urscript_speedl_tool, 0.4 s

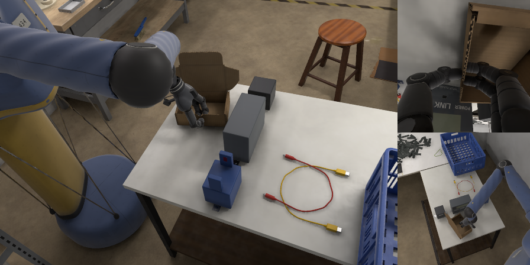R -92 861 821, 39 92 -5, 12 0 99, 0, tips 0 -13 158, 15 8 159, -15 8 159. Base. Camera 894, -9 75 66, 99 12 0

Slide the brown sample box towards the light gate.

speedl(in_tool([0.105, -0.162, -0.045, 0.12, 0.00, 0.28]), a=5)
rq_move(254)
set_thumb([0.000, 0.000, 0.000])
set_index([0.000, 0.000, 0.000])
set_middle([0.000, 0.000, 0.000])
set_base([0.000, 0.000, 0.000])
